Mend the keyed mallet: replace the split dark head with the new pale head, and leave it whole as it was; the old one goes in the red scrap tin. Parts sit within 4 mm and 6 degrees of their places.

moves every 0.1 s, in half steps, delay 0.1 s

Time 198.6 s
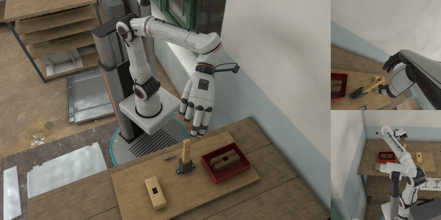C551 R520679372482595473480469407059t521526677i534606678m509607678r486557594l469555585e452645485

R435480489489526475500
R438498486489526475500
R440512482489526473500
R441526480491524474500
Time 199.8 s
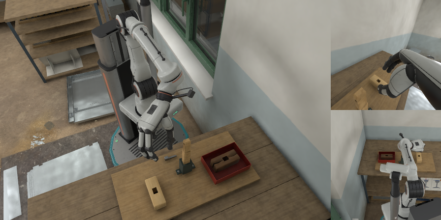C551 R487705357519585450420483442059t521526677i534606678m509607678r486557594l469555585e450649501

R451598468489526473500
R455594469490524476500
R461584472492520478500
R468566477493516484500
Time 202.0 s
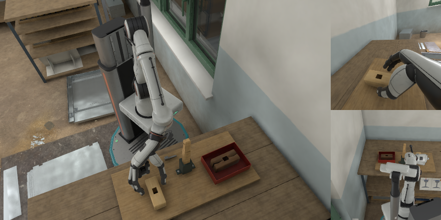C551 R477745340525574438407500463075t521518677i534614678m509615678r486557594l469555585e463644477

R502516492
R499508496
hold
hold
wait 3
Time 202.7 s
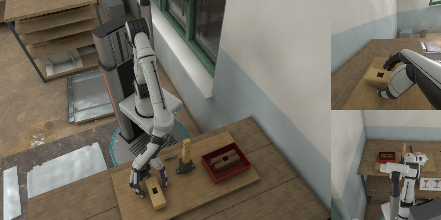C551 R477747339525574437407500463076t521518677i534614678m509615678r486557594l469555585e464644474

hold
hold
R498504498
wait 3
Rt500505500i500495500m500494500
hold
Rt500505500i500495500m500494500
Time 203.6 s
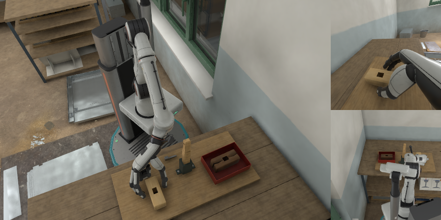C551 R478747339525574437407500463070t521521677i534612678m509611678r486557594l469555585e464644474

Rt500504500i500495500m500494500
Rt500504500i500495500m500494500
Rt500504500i500495500m500494500
Rt500504500i500494500m500494500
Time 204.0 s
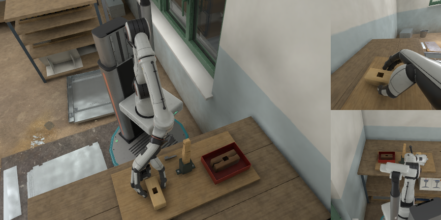C551 R478747339525574437407500463057t521526677i534605678m509603678r486557594l469555585e464644474

Rt500504500i500494500m500494500
Rt500499500i500494500m500494500
Rt500499500i500494500m500499500
Rt500502500i500499500m500498499
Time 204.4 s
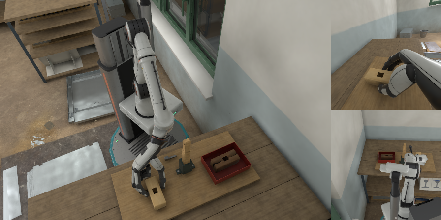C551 R477747339525574437407500463050t521527677i534599678m509598679r486557594l469555585e464644474

Rt501515498i499496499m500494498r500500498l501501498
Rt502527494i499491497m499489496r500500496l501501496
Rt502534492i498486496m499485495r500500496
R498494500i498485496m499484494r500500496l501501496
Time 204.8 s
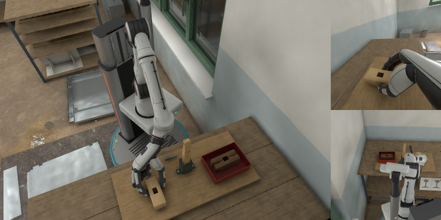C551 R478747339525574437407500463046t522530676i533597678m509597678r486557590l470556581e464644474

R498478500i498484496m499483494r500500496l501501497
R500454500500496500500t503532492r500501496l501501497
R502432500500490500500r500501496l500501497
R502416502500480500500
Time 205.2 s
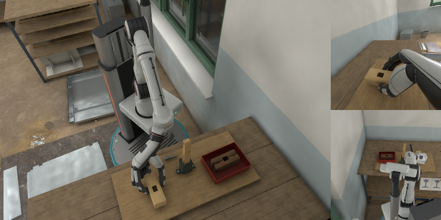C551 R478740340526574438408500462046t521530677i533597678m508597678r486558586l470557577e463644478

R501406504500472500500r500501496l500501497
R503404505500470498500
R505410505500472500500r500501497l500501497
R503418505500474500500r499501497
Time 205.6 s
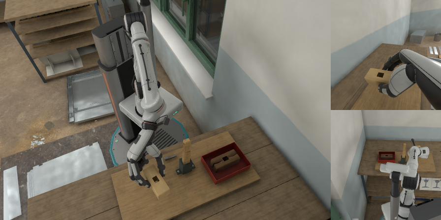C551 R480718341539574445418501442046t521529677i533597678m508597678r486559582l469559574e459646494

R503426505500474500500
R505430505500474500500r499502499
R505432505500474500500
R507438505500472500500
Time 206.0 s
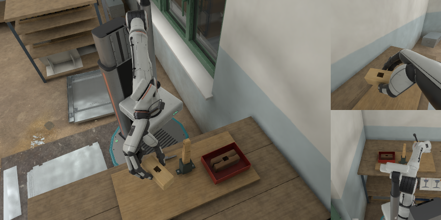C551 R483702343548574454431501428046t521529677i533597678m508597678r485560580l469559572e461648500

R509442508500472500500
R513444509500470500500
R516446511500466498500
R520452512500462498500
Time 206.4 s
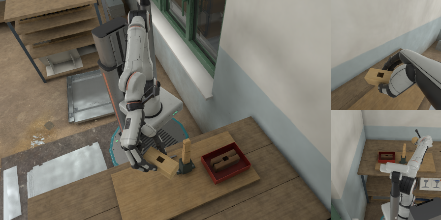C551 R487689346557574466448501414046t521529677i533597678m508597678r485561580l469559572e463647499

R522456512500462498500
R524464513500462498500
R526470515500462498500
R526476515500464498500
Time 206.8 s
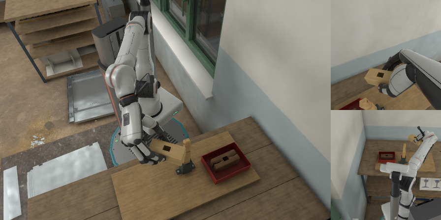C551 R493680350565574483474500403046t521529677i533597678m508597678r485561580l469559572e465646494

R528480516500464498500
R529486516500464498500
R531490516502462498500
R531494516502462498500
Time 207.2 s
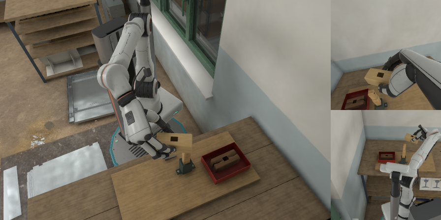C551 R500676355567574500501499400046t521529677i533597678m508597678r485561580l469559572e465645488

R531496516502462498500
R531500516502464498500
R531504516502466498500
R526504515503472496500
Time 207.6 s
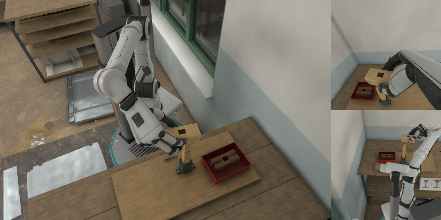C551 R507675360564575518527499404046t521529677i533597678m508597678r485561580l469559572e463644479

R518504510503480496500
R509504506502488498500
R504504503502494500500
hold
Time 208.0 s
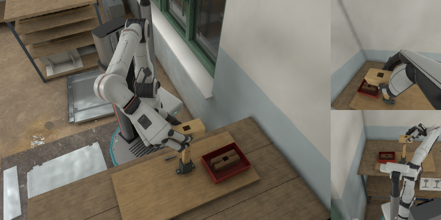C551 R510675362562574525537500407046t521529677i533597678m508597678r485561580l469559572e463644476

R498502498502500498500
hold
hold
R496502499
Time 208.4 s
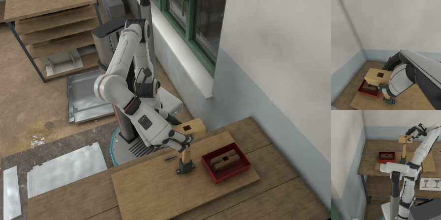C551 R510675362563574525537500407046t521529677i533597678m508597678r485561580l469559572e463644475

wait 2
R498502500
R498514500
R500526500
R500530500
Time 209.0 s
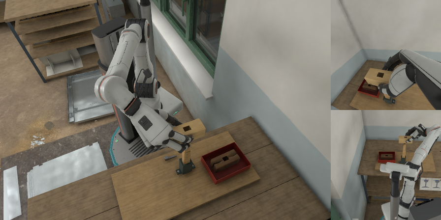C551 R510678362563574525537500407046t521529677i533597678m508597678r485561580l469559572e463644476

R500528500
R498524498
R496520497
R496518499
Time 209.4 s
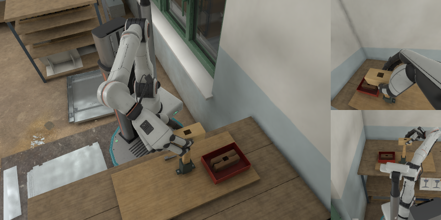C551 R510683362563573525537500407046t521529677i533597678m508597678r485561580l469559572e463644476

R496516499
R498510500
hold
hold
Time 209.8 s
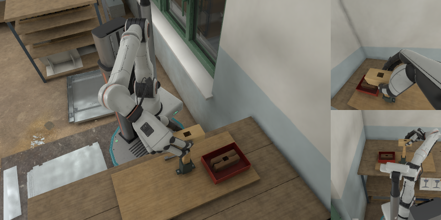C551 R510685362563574525537500407046t521529677i533597678m508597678r485561580l469559572e463644476

R496500497
R496502497
R496514497
R498528500
R498536500500500498500
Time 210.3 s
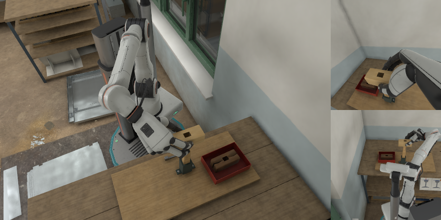C551 R510688362563574525537500407046t521529677i533597678m508597678r485561580l469559572e463644476

R496540499
R496542497t502533492m500484495r500501499
R496542497
R498536500
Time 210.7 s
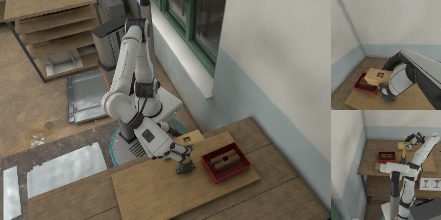C551 R510696362563573525537500407046t520530677i533597678m509597678r486561579l469559572e463644476

R498530500
R496524499
R496518499
hold
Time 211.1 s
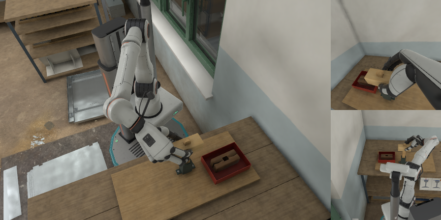C551 R510702362563573525537500407046t520530677i533597678m509597678r486561579l469559572e463644475

hold
R498504498t502525494i499488497m499488496
Rt501508499i500496499m500496499
Rt500499500i500501500m500501500
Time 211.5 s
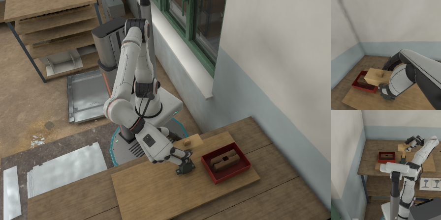C551 R510702362563573525537500407047t521529677i534597678m509597678r486561579l469559572e463644475

Ri500501500
Rt499499500i500502500m500502500
Rt499498500i500502500m500502500
Rt500495500i500507500m500507500r500499502l500499502
R496500499t500491500i500512500m500513500
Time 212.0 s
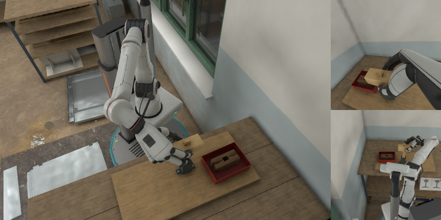C551 R510702362563573525537500407053t520526677i534600678m509600679r486561579l469559572e463644475

R491490496t501495500r500497508l501497507
R483478493t501499500m500505499r500498505l501499504
R475462491r500496506l502497505
R470452488r500498505l501498504
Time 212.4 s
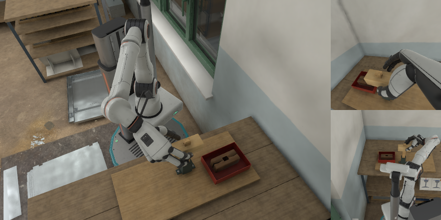C551 R508697361563573525537500407070t521521677i534612678m509612678r486557587l469556579e463644475

R470444488
R470444488r500500503l500500502
R477456491r500501502l500500502
R483470493r500501502l501501502
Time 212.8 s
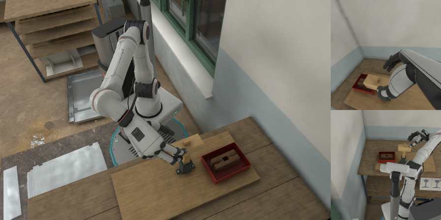C551 R502685359563573525537500407070t521521677i534612678m509612678r486556592l470555583e462644472

R491484494
Rl500501501
hold
R498504500
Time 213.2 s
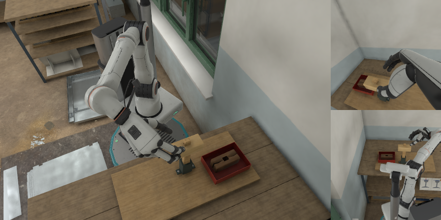C551 R501683358563573525537500407070t521521677i534612678m509612678r486557593l470556585e462645471

hold
Rt500496500i499506501m499494498
Rt500485502i496518502m498475484
Rt500474501i493524501m498458459
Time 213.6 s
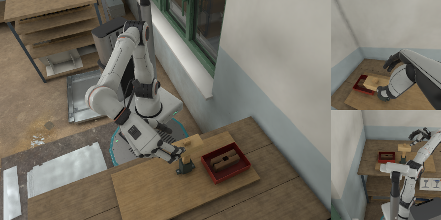C551 R501683359563573525537500407075t521514678i532621680m508600672r486557593l469556585e462645471

Rt500472498i492527497m501462441
Rt500480496i492518496m501482454
Ri497509497m501495480
Rt500496499i498502499m501498491
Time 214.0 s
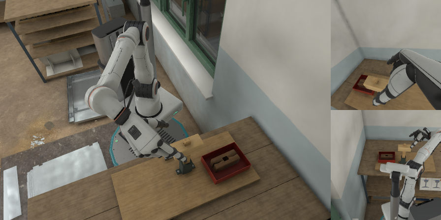C551 R501683359563573525537500407099t521485675i523648676m508563612r486557593l469556585e462645471

Rm500499494
hold
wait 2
R496502499t500504501i499497501
R486502508t500511502i499487502
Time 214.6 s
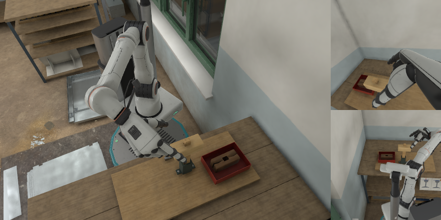C551 R501683359563573525537500407100t521484675i522648676m508562606r486557593l469556585e462645471

R472502519500502502500t500515501i500482502
R453500534t500513500i500487500
R441506543t500510500i500490500
R441538540500500500500t500511500i500489500
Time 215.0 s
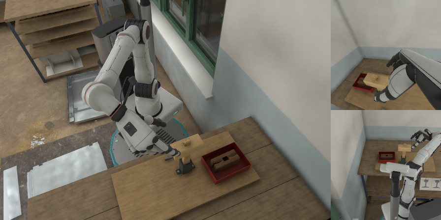C551 R494683364563574524536499407073t521502677i521629678m508562606r486557593l469556585e463644477

R451572533t500512500i500488500
R465596522502500502500t500511500i500489500
R477604512t500510500i500488500
R486608508t500510500i500488500
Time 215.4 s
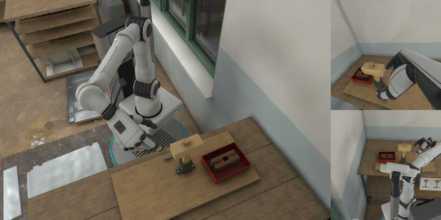C551 R485698370563574522535499406051t521516677i521614678m508562606r486557593l469556585e464644479

R489608506t500509500i500488500
R491608504t500510500i500494500
R491606504t500504500i500499500
R491598504t500506499i500491498m500500499r500500499l501500499
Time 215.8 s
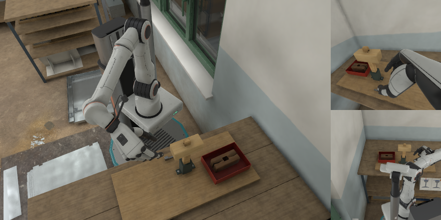C551 R483721372563574524535499407033t521528677i522603678m508562605r486557593l469556585e462644474

R491588502t500501500i500497500m501500500r500500501l501500500
R492566500t500503500i500498500
R494548501t501513498i501490498m500500498r500501498l500500498
R496524501t500502500i500501500m499500501r500501500l500499500
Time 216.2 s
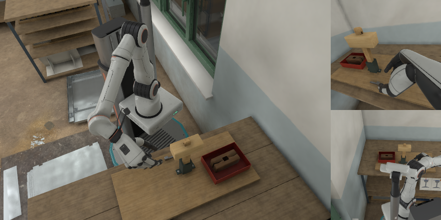C551 R482737373563574524535500407027t521532677i522599678m509562605r486557594l470556584e460645468

R498512500i499504501r500500501l500500501
hold
hold
hold
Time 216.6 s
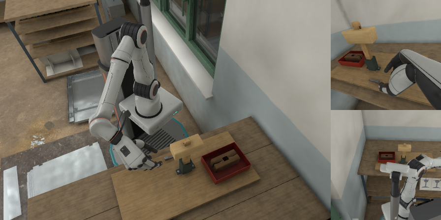C551 R482740373563574523535500406027t521533677i522600678m509562606r486557594l470556585e460645468

hold
hold
R509514506500508500500
R520528512500514500500
R529536516500514500500
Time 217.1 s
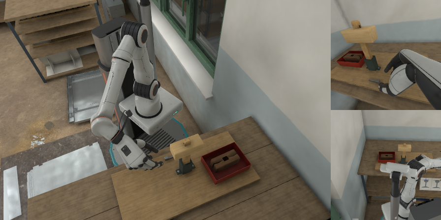C551 R484742374564574520531500405027t521533677i522600678m509562606r486557594l470556585e461645471

R530536514502512500500
R524532511500508500500
R517526505
R510516502
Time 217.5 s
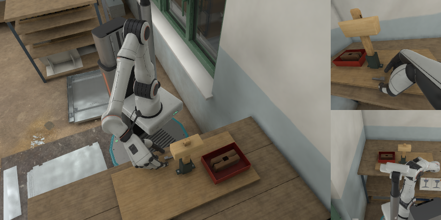C551 R490749377565574517525500403027t521533677i522600678m509562606r486557594l470556585e462644474

R504508501
hold
hold
hold
hold
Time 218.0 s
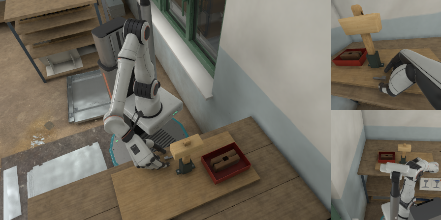C551 R490749377565574516525500403027t521533677i522600678m509562606r486557594l470556585e462644474

hold
Rt500506500i500494500
R496504497
Rt500505500i500494500
Rt500504500i500494500
R498502500t500504500i500494500
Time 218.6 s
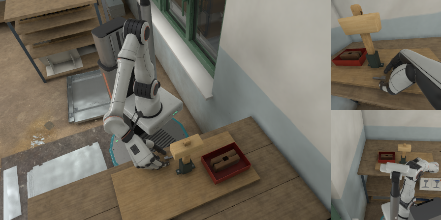C551 R490749377565574517525500403017t521539677i522593679m509561606r486557594l470556585e462644474

Rt500504500i500493500
Rt500504500i500493500
Rt500504500i501493500
Rt500504500i501493499
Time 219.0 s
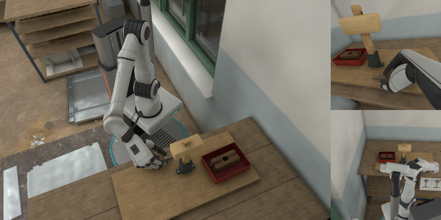C551 R490749377565574516525500403007t522545677i523584679m508562606r486557594l470556585e462644474

Rt500504500i501493500
Rt499504500i500494500
Rt500501499i500498499
Rt500506498i501493497m500500498r500500498l500500498
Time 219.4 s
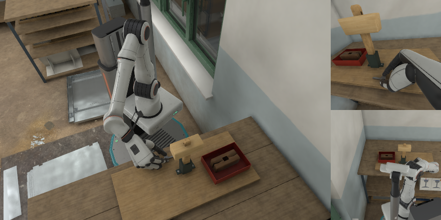C551 R490749377565574516525500403002t521547677i523579679m508562606r486557594l470556585e462644474

R498500498t501512496i502488495m501499495r500500496l501500496
R498486498t501516496i502486495r500500496
R498468500m500500495r500500496l501501496
R498446500t502515496m500500495r500500496l501501496
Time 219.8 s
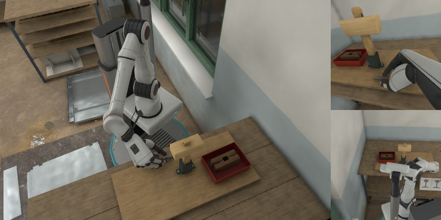C551 R490746377565574516525500403000t521549676i523578678m509561600r486557589l470556580e463644476

R498430498t502514496i503486495m500500495r500500496
R498414498m500500496r500501496l500501497
R498404498m500500496r500501496l500501497
R498402498502498500500m500500496r499501496l500501497
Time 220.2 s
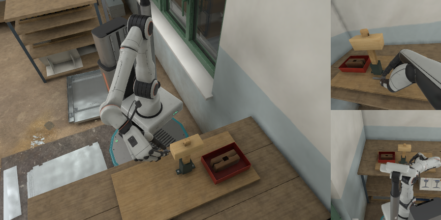C551 R490728377565575516524500403000t521549676i524578678m509561594r486558584l470558576e466645486

R498400498m500501496r499501496l500501497
R499400496500498500500
R499400494500498500500m500502498r500502498l500501498
R500402488500498500500
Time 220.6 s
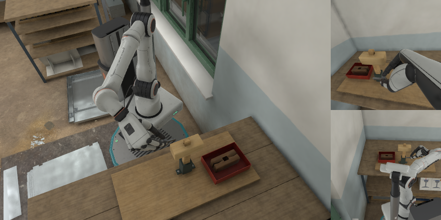C551 R490706376564575516525500403001t521549676i524578678m509563590r486559580l469559573e468646492

R502406478500498500500
R506418456500498500500m500501499r499502499
R510436437500496500500
R511466423500496502500
